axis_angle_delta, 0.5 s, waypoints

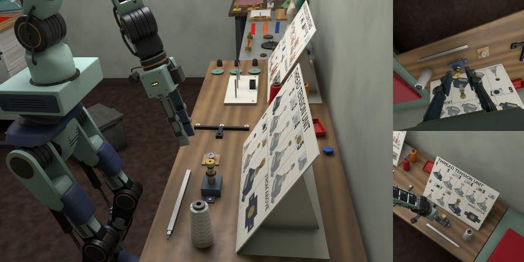R 481 -181 162, 30 -8 -95, 1 100 -8, 40. Base. Camera 723 -957 654, -23 83 -52, 97 21 -8

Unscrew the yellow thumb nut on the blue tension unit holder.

position: 5.2 -1.6 -2.5; rotation: 0.25 0.79 -0.56 15.5
base: 0.0 0.0 0.0
